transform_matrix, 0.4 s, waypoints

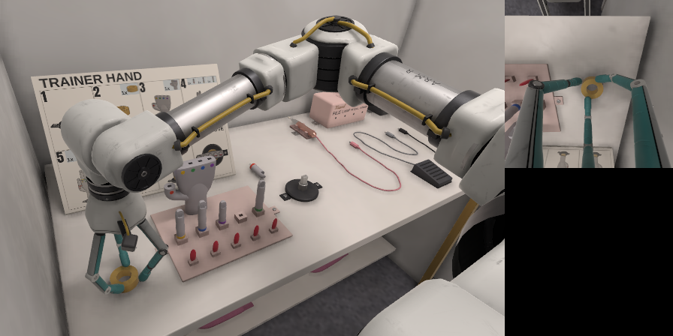R 474 136 22, 2 1 -100, 52 86 2, 38, tips 0 -23 198, 23 8 198, -27 13 197. Camera 68 182 525, 67 -48 -56, -54 -84 8
matrix: -0.855 0.518 0.024 0.474 0.518 0.855 0.008 0.136 -0.016 0.019 -1.000 0.022; gripper: 0.038; thumb: 0.000 -0.023 0.198; index: 0.023 0.008 0.198; middle: -0.027 0.013 0.197

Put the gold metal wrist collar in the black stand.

matrix: -0.856 0.517 0.000 0.467 0.517 0.856 0.004 0.115 0.002 0.003 -1.000 0.052; gripper: 0.020; thumb: 0.000 -0.019 0.197; index: 0.012 0.008 0.196; middle: -0.012 0.007 0.196
